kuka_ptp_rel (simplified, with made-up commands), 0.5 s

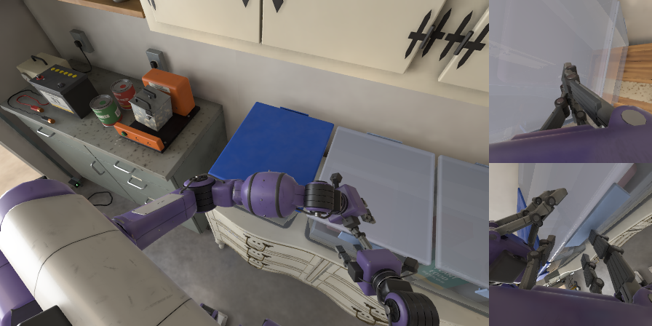R joints -6 41 21 134 -116 70 78, 421 -292 274, 67 39 -63, -56 -30 -78, 62. L joints 65 8 -54 91 -148 63 117, 524 -315 279, 44 -62 -65, 37 -53 76, 0. Torso joints 543. Camera 91 -134 981, 51 28 -81, 44 -90 -4

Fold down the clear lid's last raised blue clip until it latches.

R: PTP_REL {A1 1.17, A2 0.25, A3 -0.59, A4 -0.92, A5 -0.21, A6 0.10, A7 0.16}
R: GRIP(60.3)
L: PTP_REL {A1 -0.42, A2 -0.15, A3 -0.33, A4 0.07, A5 -0.51, A6 -0.15, A7 0.21}
L: GRIP(0.5)
